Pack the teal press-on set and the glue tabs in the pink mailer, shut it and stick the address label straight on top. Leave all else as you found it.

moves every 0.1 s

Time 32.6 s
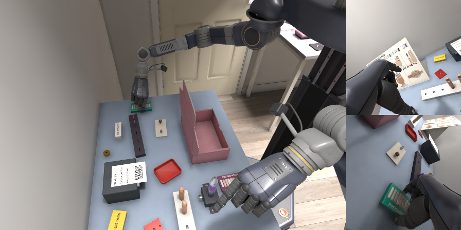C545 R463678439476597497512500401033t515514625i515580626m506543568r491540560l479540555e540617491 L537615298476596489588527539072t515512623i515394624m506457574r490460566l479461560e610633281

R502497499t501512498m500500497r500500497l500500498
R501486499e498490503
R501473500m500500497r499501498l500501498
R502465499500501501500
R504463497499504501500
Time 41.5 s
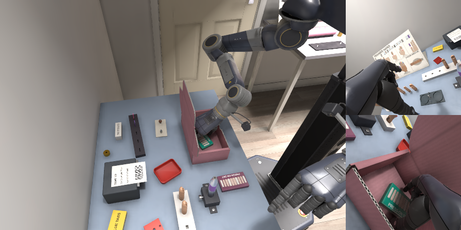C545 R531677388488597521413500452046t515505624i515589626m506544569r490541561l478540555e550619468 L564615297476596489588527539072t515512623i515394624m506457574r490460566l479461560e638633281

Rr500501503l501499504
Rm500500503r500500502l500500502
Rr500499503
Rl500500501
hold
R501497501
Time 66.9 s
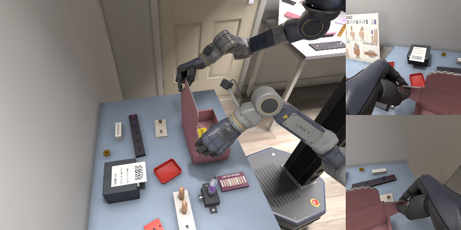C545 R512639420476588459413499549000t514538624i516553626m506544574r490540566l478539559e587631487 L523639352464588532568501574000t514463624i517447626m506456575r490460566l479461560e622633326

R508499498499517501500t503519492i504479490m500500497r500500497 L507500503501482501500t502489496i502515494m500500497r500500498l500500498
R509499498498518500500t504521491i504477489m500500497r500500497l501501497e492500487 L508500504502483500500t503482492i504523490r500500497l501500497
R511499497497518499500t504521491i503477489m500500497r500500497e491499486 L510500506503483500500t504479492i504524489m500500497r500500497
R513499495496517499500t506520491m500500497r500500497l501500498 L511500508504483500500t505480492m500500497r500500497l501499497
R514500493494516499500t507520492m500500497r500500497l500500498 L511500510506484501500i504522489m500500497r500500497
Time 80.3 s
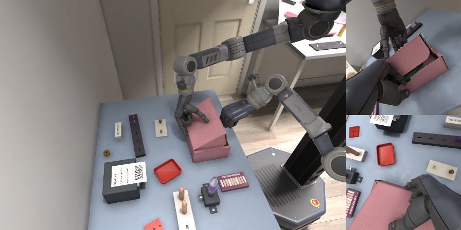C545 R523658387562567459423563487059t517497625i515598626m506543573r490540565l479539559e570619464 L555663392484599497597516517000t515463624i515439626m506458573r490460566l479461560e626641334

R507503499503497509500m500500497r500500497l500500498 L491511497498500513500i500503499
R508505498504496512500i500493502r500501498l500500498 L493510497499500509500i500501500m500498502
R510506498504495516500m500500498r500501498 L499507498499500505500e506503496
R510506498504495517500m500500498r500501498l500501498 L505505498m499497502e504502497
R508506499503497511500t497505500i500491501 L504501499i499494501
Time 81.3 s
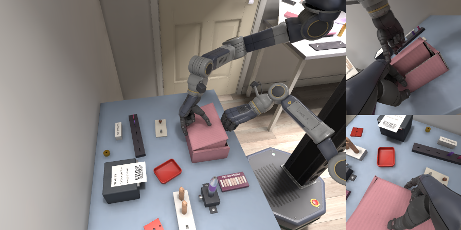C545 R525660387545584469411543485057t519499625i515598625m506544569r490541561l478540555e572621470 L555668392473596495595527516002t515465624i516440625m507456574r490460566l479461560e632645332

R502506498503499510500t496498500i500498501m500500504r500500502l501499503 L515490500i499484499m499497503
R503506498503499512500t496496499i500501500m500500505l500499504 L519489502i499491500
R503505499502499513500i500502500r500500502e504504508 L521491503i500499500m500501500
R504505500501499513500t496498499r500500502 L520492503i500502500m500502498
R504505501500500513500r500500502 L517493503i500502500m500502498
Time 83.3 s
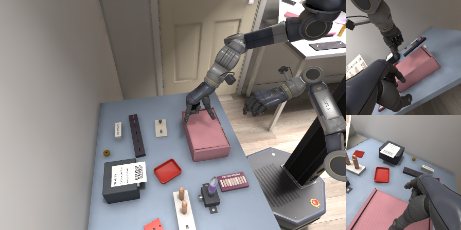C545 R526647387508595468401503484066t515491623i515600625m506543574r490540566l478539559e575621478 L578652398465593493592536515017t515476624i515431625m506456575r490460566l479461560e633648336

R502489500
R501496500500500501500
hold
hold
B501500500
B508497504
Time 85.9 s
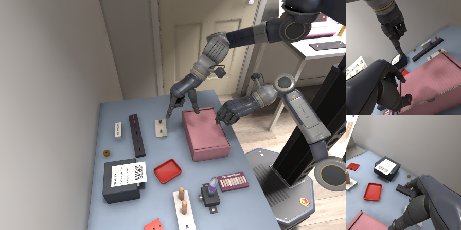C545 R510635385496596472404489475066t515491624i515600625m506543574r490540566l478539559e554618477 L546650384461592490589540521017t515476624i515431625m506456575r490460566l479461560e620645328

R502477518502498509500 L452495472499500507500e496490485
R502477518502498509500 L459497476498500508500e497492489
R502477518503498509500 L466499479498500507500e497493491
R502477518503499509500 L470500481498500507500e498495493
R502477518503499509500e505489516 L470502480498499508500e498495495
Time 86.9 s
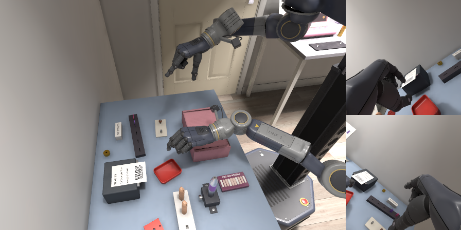C545 R509610406464591480415459466066t515491624i515600625m506543574r490540566l478539559e562609495 L501655356436574479573567515017t515476624i515431625m506456575r490460566l479461560e615638321

R502480516502498508500 L464520471495500511500e486492507
R502488510502499505500 L473517478496500508500
R502496503501500502500 L482511485497500505500
L491505492498500503500
L498501497
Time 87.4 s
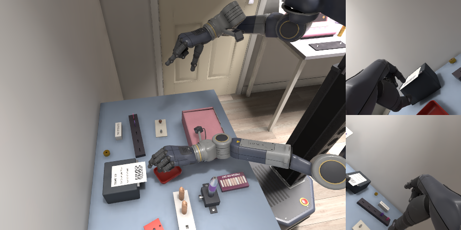C545 R509604411457588481419453464066t515491624i515600625m506543574r490540566l478539559e564608499 L486662345428564474564576510017t515476624i515431625m506456575r490460566l479461560e609635325

hold
hold
L494499498
R501499499 L486499496
L484499496
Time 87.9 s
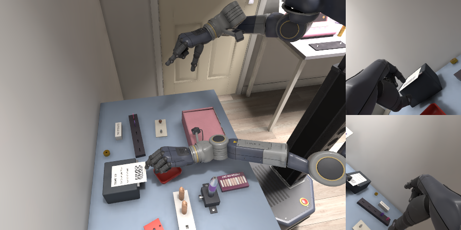C545 R509604411457588481419453464066t515491624i515600625m506543574r490540566l478539559e564608499 L483662344428564474564576510017t515476624i515431625m506456575r490460566l479461560e607633327

L486499496t500497500i500503500
L488499496t500496500i500504500
L489498496t500496500
L494499498t500496500i500504500
Lt500497500i500504500
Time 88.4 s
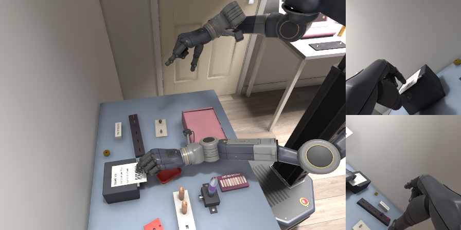C545 R509604411457588481419453464066t515491624i515600625m506543574r490540566l478539559e564608499 L476662342427564474564576510010t515471624i516435625m506456575r490460566l479461560e601628332

Lt500497500i500504500
Lt500497500i500504500
Lt500497500i500504500
Lt500496500i500504500
L502499499i501505500
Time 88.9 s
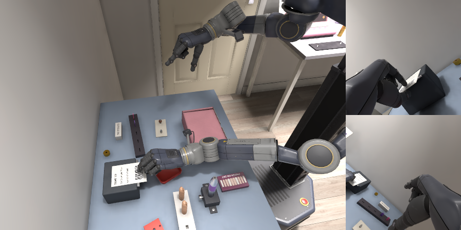C545 R509604411457588481419453464066t515491624i515600625m506543574r490540566l478539559e564608499 L476662342428564474564576510002t515466624i516441625m506456575r490460566l479461560e601628332

Lt500496500i501505500
Lt500496500i501505500
Li499500500
Lt500498499i500501499
L501499499t500495499i501507498m500500499r500500499l500500499
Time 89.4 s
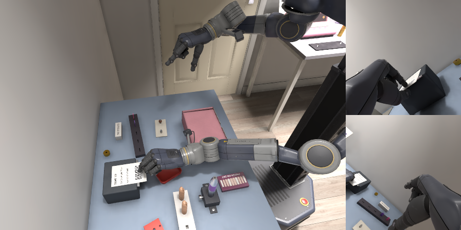C545 R509604411457588481419453464066t515491624i515600625m506543574r490540566l478539559e564608499 L476662342427564474564576510000t515463624i516443626m506456575r490460566l479461560e601629331

Rt505503501i500505498m500500501 Lt500492497i502512496m500500497r500500497l501500497
Rt534524501i502512496m499499515r500499505l501500501 Li502512496
Rt556553488i506527487m497528545r498509535l500500516 Lt501492497m500500497r500500497l501499497
Rt550577467i509537475m497581543r493552553l492522540 Li502511496m500500497r500500497
Rt512583454i509527480m499600512r493596528l481565535 Lt501493498i502513496m500500497r500500497l500500498
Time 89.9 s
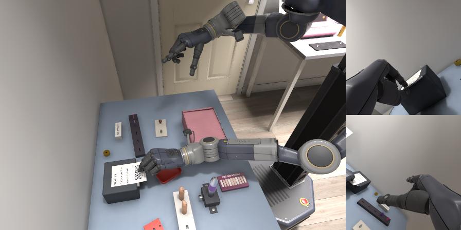C545 R509604411457588481419453464044t574542612i521626613m503576622r488553606l478541581e564608499 L476662342427563474563577510000t515461623i516445626m506456570r490460562l479460556e601628331

Rt486559464i506515487m501573485r495586498l479576509 Lt501492498i502513495m500500497r500500497l500500498
Rt480530482m501530483r499546482l488554487 Lm500500497r500500497l500500498
Rt488508497i499500500m500506495r500512491l498517491 Lm500500497l500499498
Rt496494506i493478517m500479512r500495504l501503497 Lm500500497r500499498l500499498
Rt493479512i490445527m500431515r502456517l502484509 Lm500500497r500499498l500499498
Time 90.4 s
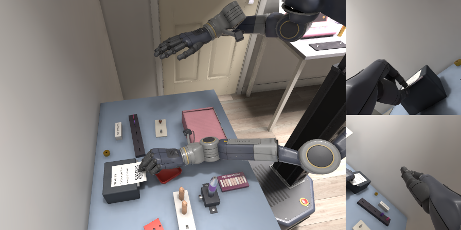C545 R509604411457588481419453464024t559599579i523633608m504642613r483637605l459616592e564608499 L476662342427563474563577510000t515460624i516446626m506456566r490460558l479460553e601628331

Rt483466510i494424519m501405481r506414497l511443508
Rt471458499i498438506m502427454r507417458l517426479 Lm500499498r499499499l500499499
Rt473465492i500468498m502469456r504454447l514447462
Rt483480493l509482467
Rt493492498i500497499m500500493l503498487 Lr500498499
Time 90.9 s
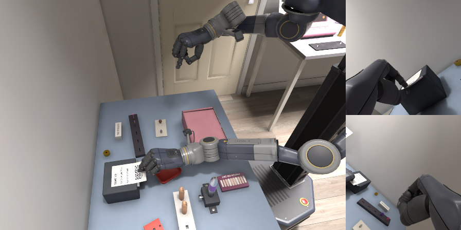C545 R509604411457588481419453464000t526548582i517555627m506543577r490540569l477538567e564608499 L476662342427563474563577510000t515460624i516446626m506455563r490458557l478458551e601628331

Rt498497499i500496499m500500498r500500497l501499494
Rt498498499i500496499l500500496 L504498500
Rt498498499i500497499l500501497 L508492501
Rt498499499 L512486502
L514480503
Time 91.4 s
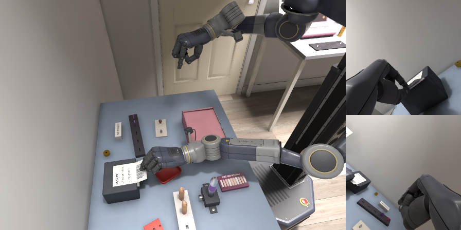C545 R509604411457588481419453464000t522544581i517548625m506543575r490540566l478539560e564608499 L478659343428564474564576510000t516459624i517448625m506455563r490457556l478458551e604630328

R505505499500499499500 L511474502
R506517498501498496500e504507501 L509469502e504496487
R506526497501498494500e505509501 L509466502e503494487
R507527497501498494500e506511501 L510466503501500501500e503495488
R509526497501497494500e506512500 L513467505t499493497
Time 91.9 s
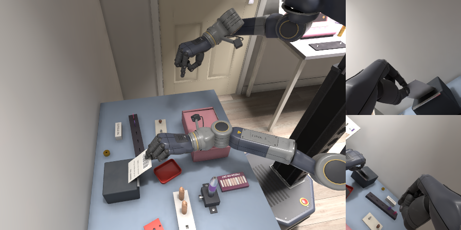C545 R512614410464592481417460461000t521544580i517548625m506543575r490540566l478539560e567612500 L483643344427564475563577510000t516460624i517449625m506455563r490457556l478458551e607629321

R509525497502497495500e506512500 L518472508501498502500
R508525497502498495500e505510499 L525476514502497503500
R508525497501498494500e505509499 L533479523503497504500
R508525497501498494500 L539483528503497505500
R508525497501497494500 L543489531503498505500
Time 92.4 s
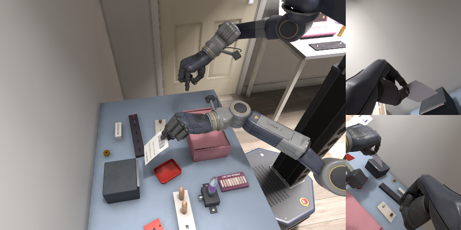C545 R516629408475595482415470456000t521544580i517548625m506543575r490540566l478539560e570618500 L498630354425560474558580516000t515460623i517449624m506455563r490457556l478458551e611633320

R508525497501497494500 L543493533502498505500
R508526496501498494500 L543498534501498505500e509516512
R507526496502498495500 L543502535501499505500e509514512
R507524497502498495500 L542505534501499505500e509515514
R506517498501498496500 L541509535501499505500e509516517
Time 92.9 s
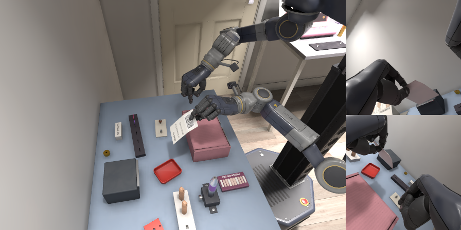C545 R520643407487598484415480452000t521544580i517548625m506543575r490540566l478539560e573623499 L521629372420554474550584520000t515460623i517449624m506455563r490457556l478458551e617642326

R504508499 L540513535501500506500e510515518
L538518535501500507500e510513518
L535523534501501508500e509512518
L526527527500501507500
L515529518499501506500
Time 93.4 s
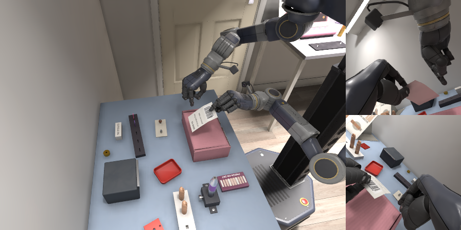C545 R521645407488598484415482451000t521544580i517548625m506543575r490540566l478539560e574624499 L539639390414544475540589521000t515460623i517449624m506455563r490457556l478458551e623650335

L508529510500501505500
L507529504
L508526501
L508521501
L506513500
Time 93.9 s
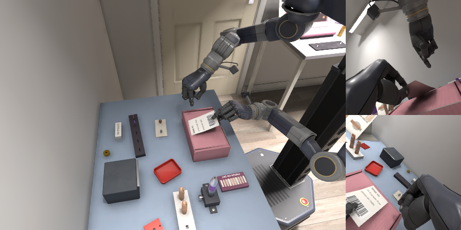C545 R521645406488598484415482451000t521544580i517548625m506543575r490540566l478539560e574624499 L543654393412540476536591521000t515460623i517449624m506455563r490457556l478458551e627653338

L504506500
hold
hold
hold
hold
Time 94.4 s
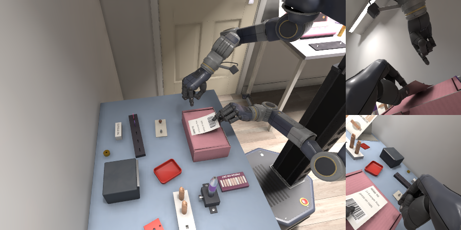C545 R521645406488598484415482451000t521544580i517548625m506543575r490540566l478539560e574624499 L544656393412540476536591521000t515460623i517449624m506455563r490457556l478458551e627653338

R502506489
R504514479
R505519473e489509481
R505521472e489509480 L501499499
R504520477
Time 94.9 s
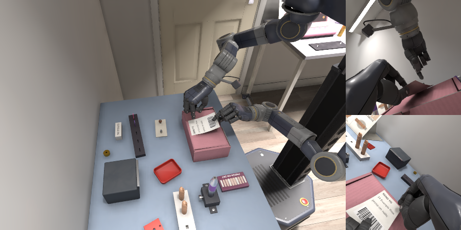C545 R522654395489598484415482451000t521544580i517548625m506543575r490540566l478539560e570628491 L544656393412540475536591521000t515460623i517449624m506455563r490457556l478458551e627653338

R503517484
R503515491
R502514496
R501514499
R501512500 Lt500494498i501506498
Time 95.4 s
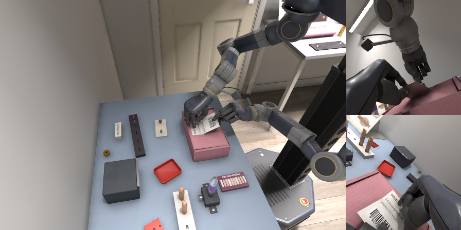C545 R523662391488598483415481451000t521544580i517546624m506543575r490540566l478539560e571633488 L544656393412540475536591521000t515460623i517449624m506455563r490457556l478458551e627653338

R502510501i500499500 Lt500498499i500502499
Ri500501500 Lt500501500i500499500
Ri500502501 Lt500502500i500498500
R501509500 Lt500503500i499496500
Lt500504500i499495500
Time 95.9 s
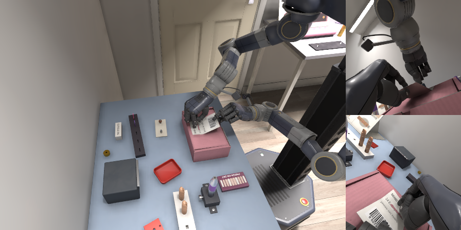C545 R523662391487598482415480451000t521544580i518546624m506543575r490540566l478539560e572634488 L544655393412540475536591521000t515463623i516446624m506455563r490457556l478458551e627653338

Ri499503501 Lt500506501i499493501m500502503r500502503l501502502
Lt500506501i499494501m500501503r500501503l501503503
Ri499504501 Lt500506501m500501507r500502506l500501504
Lt501504500i500497500m500500505r500501504l500501503
Lt501503500
